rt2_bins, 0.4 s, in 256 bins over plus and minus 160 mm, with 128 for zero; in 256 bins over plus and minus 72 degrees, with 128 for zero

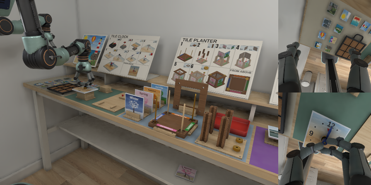R 419 -251 898, 1 0 -100, 14 -99 0, 0, tips 0 -11 131, 12 13 132, -12 -4 128. L 625 161 1045, 0 0 -100, 0 -100 0, 126, tips 0 75 145, 12 -74 147, -12 -74 147. Base. Camera -519 -833 1207, 92 24 -31, 26 -96 4

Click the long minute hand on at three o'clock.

0 128 126 137 128 128 128 232 128 121 129 128 135 128 128 138 129 128 128 128 128 128 128 0 128 128 128 128 128 128 128 128 128 128 128 128
